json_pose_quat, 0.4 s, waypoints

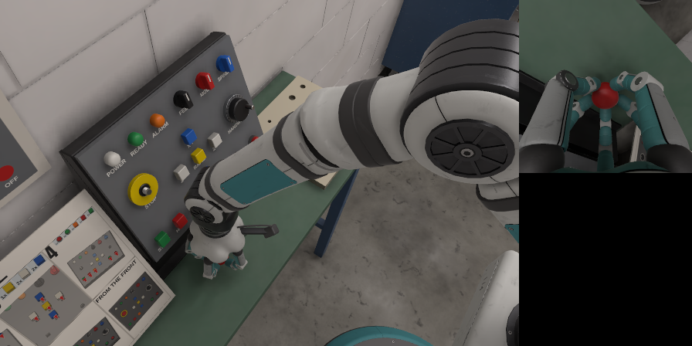R 577 97 28, 3 -2 -100, 29 96 -2, 32, tips 0 -24 146, 22 -7 146, 14 19 146, -14 20 146, -23 -8 147. Base. Camera 335 341 831, 31 -47 -83, -81 -59 4
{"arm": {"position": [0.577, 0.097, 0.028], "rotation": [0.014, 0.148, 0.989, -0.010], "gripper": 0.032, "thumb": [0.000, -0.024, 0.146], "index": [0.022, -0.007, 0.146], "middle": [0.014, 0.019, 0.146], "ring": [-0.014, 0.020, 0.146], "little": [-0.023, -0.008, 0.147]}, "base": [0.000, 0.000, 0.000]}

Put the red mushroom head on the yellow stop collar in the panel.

{"arm": {"position": [0.541, 0.101, 0.059], "rotation": [0.087, 0.068, 0.990, -0.093], "gripper": 0.018, "thumb": [0.000, -0.016, 0.142], "index": [0.010, -0.003, 0.139], "middle": [0.005, 0.007, 0.139], "ring": [-0.007, 0.009, 0.140], "little": [-0.009, -0.003, 0.139]}}
